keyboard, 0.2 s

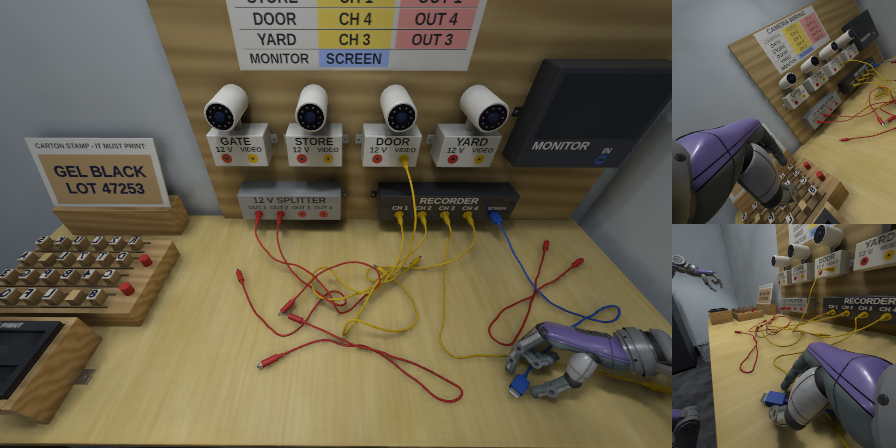R 311 498 171, -56 76 -32, -62 -13 77, 15, tips 17 26 124, 15 69 125, 6 44 74, -10 40 66. L -460 292 203, 14 93 35, -35 38 -86, 17, tips 15 -24 124, 16 -69 125, 6 -43 74, -10 -40 66. Base. Head 0 43. Camera 514, 0 68 74, 100 0 0

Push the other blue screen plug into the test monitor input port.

R> x5 thumb 0 1 0 index 0 -2 0 L> x1
